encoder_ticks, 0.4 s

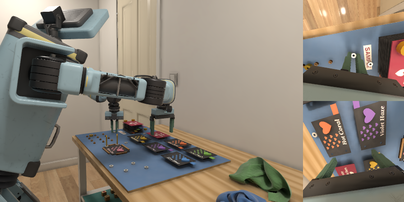R joints 105 11 -87 64 82 -86 -37, 594 -55 79, -1 3 -100, -100 1 1, 106. L joints 103 55 -97 106 79 -76 -60, 471 290 23, -1 1 -100, 92 -39 -1, 14. Torso joints 426. Base. Camera -22 -947 358, 52 85 -11, 85 -52 1
3241,2176,1063,2774,2985,1069,1630,106,3220,2669,939,3249,2943,1179,1362,14,426,0,0,2048

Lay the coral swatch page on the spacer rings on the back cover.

3225,2078,1065,2503,2969,1100,1458,106,3219,2669,939,3248,2942,1180,1362,0,426,0,0,2048
